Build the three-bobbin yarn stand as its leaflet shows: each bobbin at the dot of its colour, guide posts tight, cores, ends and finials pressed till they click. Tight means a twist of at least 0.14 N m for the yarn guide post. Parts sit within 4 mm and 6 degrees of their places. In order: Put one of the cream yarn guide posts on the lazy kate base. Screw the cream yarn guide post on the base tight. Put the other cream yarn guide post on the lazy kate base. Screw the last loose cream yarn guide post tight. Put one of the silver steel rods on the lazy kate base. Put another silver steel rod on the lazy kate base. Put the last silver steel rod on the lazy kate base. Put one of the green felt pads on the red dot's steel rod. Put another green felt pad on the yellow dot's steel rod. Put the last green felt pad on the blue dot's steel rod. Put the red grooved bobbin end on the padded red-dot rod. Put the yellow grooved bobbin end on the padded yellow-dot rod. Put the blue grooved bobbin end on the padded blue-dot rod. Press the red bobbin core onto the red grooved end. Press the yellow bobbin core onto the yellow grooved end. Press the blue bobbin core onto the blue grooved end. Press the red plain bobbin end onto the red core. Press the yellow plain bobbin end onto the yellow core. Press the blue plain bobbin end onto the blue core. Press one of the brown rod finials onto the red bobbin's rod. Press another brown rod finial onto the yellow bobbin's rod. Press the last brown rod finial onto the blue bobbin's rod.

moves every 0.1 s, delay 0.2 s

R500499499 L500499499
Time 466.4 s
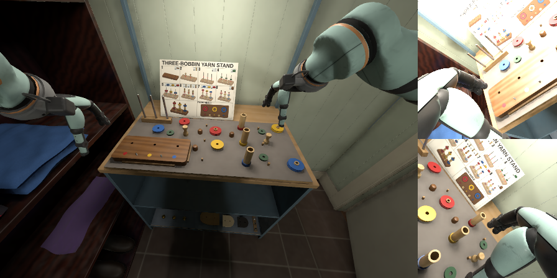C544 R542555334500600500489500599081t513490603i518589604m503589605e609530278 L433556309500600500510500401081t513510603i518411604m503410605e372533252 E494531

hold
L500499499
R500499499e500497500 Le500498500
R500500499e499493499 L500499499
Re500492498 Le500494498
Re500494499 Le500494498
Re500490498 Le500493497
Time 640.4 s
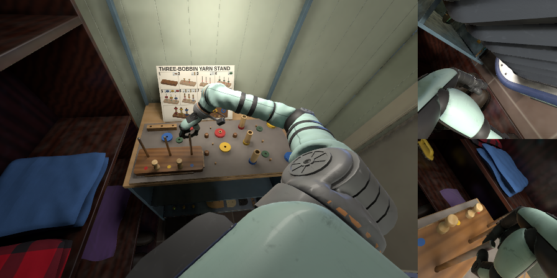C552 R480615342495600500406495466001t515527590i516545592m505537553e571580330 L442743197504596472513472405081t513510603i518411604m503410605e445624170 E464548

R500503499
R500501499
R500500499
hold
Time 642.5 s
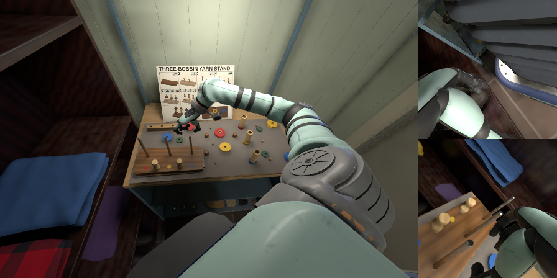C552 R478614348501600493401500487028t513511591i513567592m505536562e568577333 L442743197504596472513472405081t513510603i518411604m503410605e445624170 E464548

R495514514495517501500
R495515514495517501500
R495515514496517501500
R495514514496517501500
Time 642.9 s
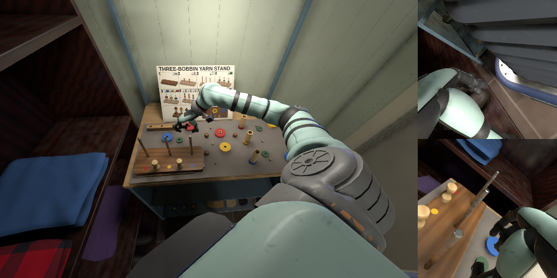C552 R476620353498599485400500510028t513511590i513567592m505536562e566581332 L442743197504596472513472405081t513510603i518411604m503410605e445624170 E464548

R494514514495518501500
R495514514496517502500
R495514514496517502500
R495514514496517502500
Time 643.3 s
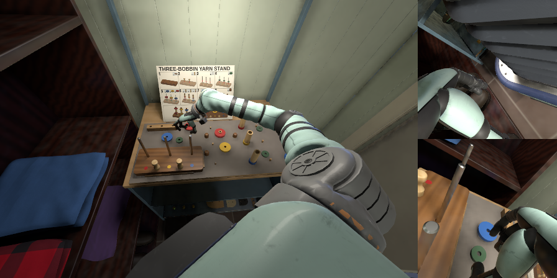C552 R473627360492597479407500535028t513511590i513567592m505536562e564584331 L442743197504596472513472405081t513510603i518411604m503410605e445624170 E464548

R495514513496517503500
R496515513497517503500
R496515513497517503500
R496514514497517504500
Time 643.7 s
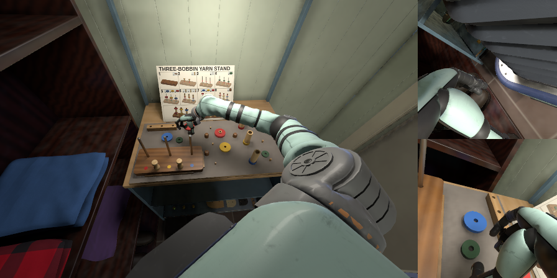C552 R470634366483595475419500558028t513511590i513567592m505536562e562589330 L442743197504596472513472405081t513510603i518411604m503410605e445624170 E464548

R495512512497516504500
R497507507499510502500
hold
hold
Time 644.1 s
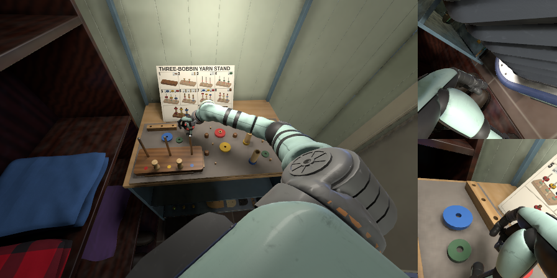C552 R468640372472593475435501576028t513511590i513567592m505536562e559593328 L442743197504596472513472405081t513510603i518411604m503410605e445624170 E464548

R500498499500500500500
hold
hold
R492505492
R485513486
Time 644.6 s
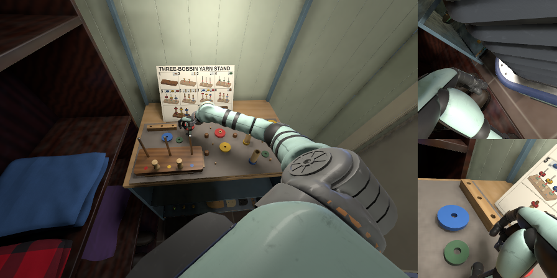C552 R468641373472593476436500577028t513511590i513567592m505536562e559593328 L442743197504596472513472405081t513510603i518411604m503410605e445624170 E464548

R486517487
R490520491
R495517495
R499512498
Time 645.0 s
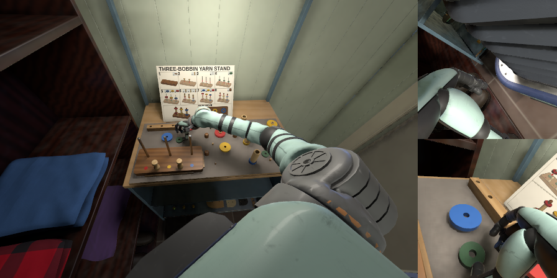C552 R462649368472593476436501577028t513511590i513567592m505536562e554598326 L442743197504596472513472405081t513510603i518411604m503410605e445624170 E464548

R500506499
hold
hold
Rt500504500i500495500
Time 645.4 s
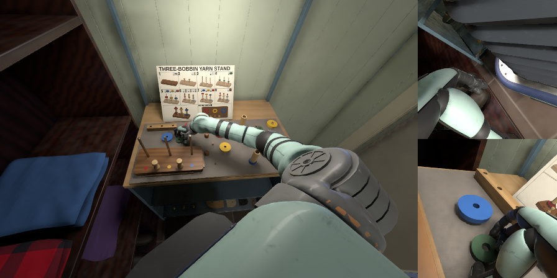C552 R462652368472593476436500577028t513512590i513567591m505536562e553600325 L442743197504596472513472405081t513510603i518411604m503410605e445624170 E464548

hold
Ri500495500
Rt501503500i501495500
Rt500499500i500499500
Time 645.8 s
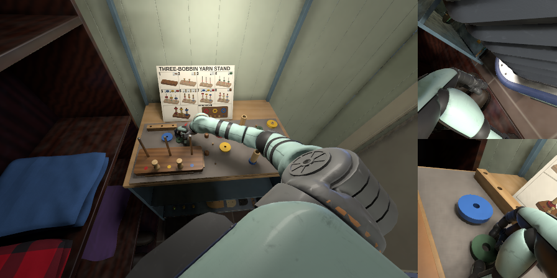C552 R462652368472593476436500577023t513514590i513563591m505536562e553600325 L442743197504596472513472405081t513510603i518411604m503410605e445624170 E464548

Rt500502500i500497499m500500499
Rt500504499i501496498m500500497
Rt500502499i501498499
Rt500503500i500496500m500500497
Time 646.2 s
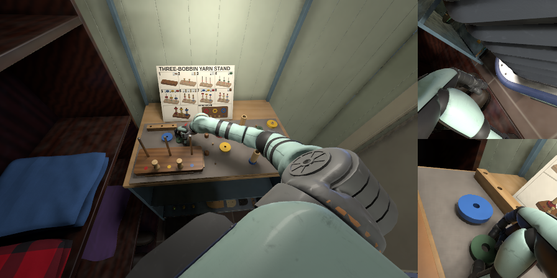C552 R462652368472593476436500577021t513515590i514561591m505536561e553600325 L442743197504596472513472405081t513510603i518411604m503410605e445624170 E464548

R500496499m500500497
R500495499
R500488500t500503499m500500498
R500477500
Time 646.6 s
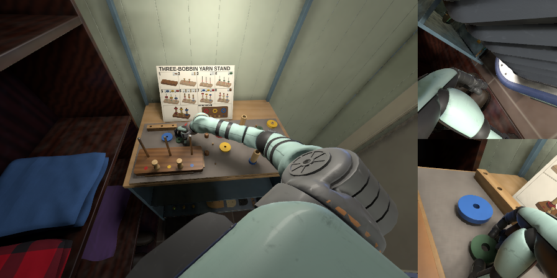C552 R462651367472593476436500577021t513515591i514561592m505536557e553599325 L442743197504596472513472405081t513510603i518411604m503410605e445624170 E464548

R500467498
R497458495500501500500m500501499
R492454490500503500500t500504499i501495498e502490506
R487455483500506500500i501494498m500501498
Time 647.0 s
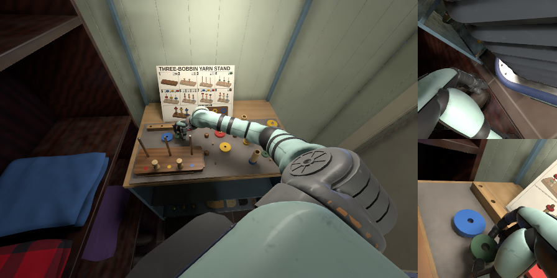C552 R461636366471593477437500578021t513516591i514561592m505537556e555595328 L442743197504596472513472405081t513510603i518411604m503410605e445624170 E464548

R483457479500508500500t500505499i501493498
R481459477499508500500t500506498m500500498
R479462474499508500500t500507498i501492497
R477467472500509500500
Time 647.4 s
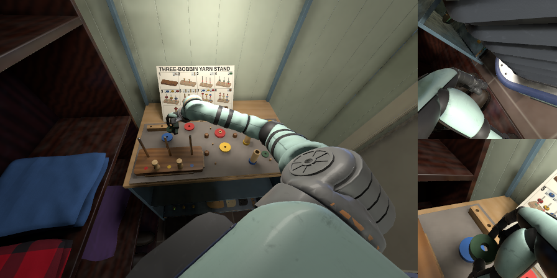C552 R453618357469593480447500585021t513516591i514561592m505537554e552592331 L442744197504596472513472405081t513510603i518411604m503410605e445624170 E464548

R476475471500510500500
R477486472500510500500
R479493475500509500500
R483495479500507500500
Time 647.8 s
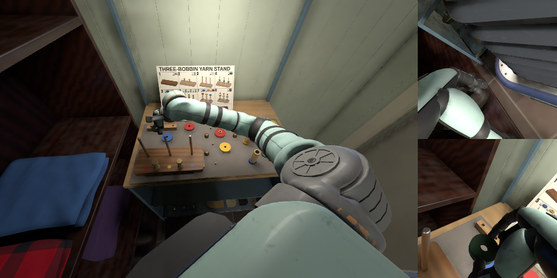C552 R443609345466593485460500592020t513516591i514561591m505537553e540591332 L442744197504596472513472405081t513510603i518411604m503410605e445624170 E464548

R490497486500505500500
R496498493t500506498i501493498
Rt500503499i500496499m500501499
Rt500502499m500501500
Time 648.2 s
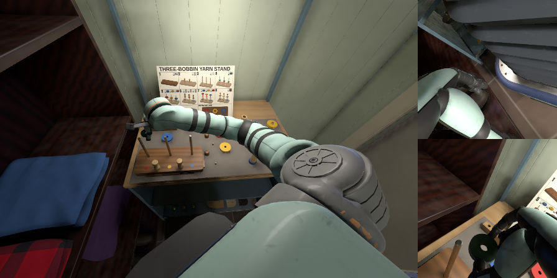C552 R439609341465593487466500594020t513516591i514561591m505537553e533593330 L443744197504596472513472405081t513510603i518411604m503410605e445624170 E464548

Rm500500501
hold
R500499499
R494499497
R488499495
